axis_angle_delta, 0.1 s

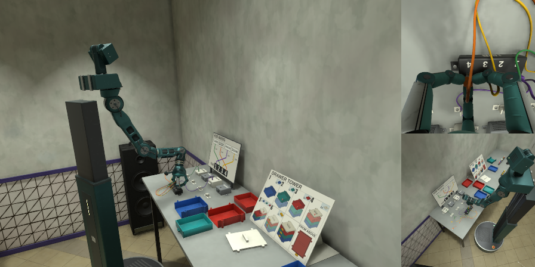R 388 -175 41, 0 6 -100, 82 58 3, 10, tips 0 -15 138, 15 8 137, -6 4 134. Base. Camera -775 -1511 825, 71 67 -23, 68 -73 -6

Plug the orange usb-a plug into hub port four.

position: 0.1 0.0 -0.4; rotation: -0.95 -0.31 0.00 3.5; gripper: 0.0; thumb: 0.0 0.8 -0.5; index: -1.2 -0.6 -0.7; middle: 0.2 -0.1 -0.2
base: 0.0 0.0 0.0
